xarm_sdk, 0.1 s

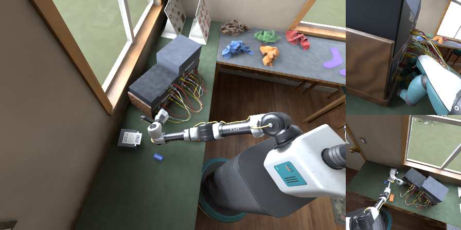R 376 -643 48, -5 -56 -83, -83 -43 35, 0, tips 18 35 105, 21 57 108, 7 44 64, -10 42 57, -22 42 52. Base. Camera 541 -104 1054, -22 -43 -88, -92 40 3
arm.set_servo_cartesian([375.6, -643.3, 48.5, 157.4, -26.1, -52.2])
arm.set_gripper_position(3)
arm.move_thumb(17.6, 35.1, 105.4)
arm.move_index(20.5, 56.6, 108.3)
arm.move_middle(6.8, 44.2, 64.4)
arm.move_ring(-9.8, 42.3, 57.0)
arm.move_little(-21.9, 41.7, 51.7)
base.move(0.0, 0.0, 0.0)

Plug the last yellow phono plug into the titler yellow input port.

arm.set_servo_cartesian([380.5, -648.6, 48.7, 157.3, -26.5, -53.0])
arm.set_gripper_position(1)
arm.move_thumb(20.6, 51.6, 96.4)
arm.move_index(22.5, 39.6, 96.7)
arm.move_middle(6.8, 44.9, 62.8)
arm.move_ring(-10.8, 43.3, 55.9)
arm.move_little(-21.1, 41.0, 51.2)
